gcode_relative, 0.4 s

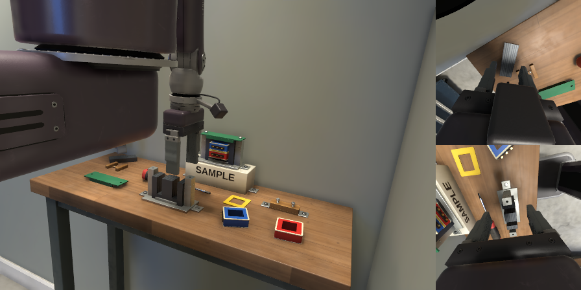R 396 -75 105, 0 0 -100, -100 -2 0, 76. L 546 249 50, 11 -7 -99, -61 -79 -2, 50. Base. Camera -141 -394 323, 88 39 -27, 42 -90 7

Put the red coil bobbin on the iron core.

T1 G91 G1 X2.8 Y-81.9 Z-1.4 A0.3 B0.2 C2.8 S75.8
T2 G91 G1 X-0.2 Y-0.3 Z0.2
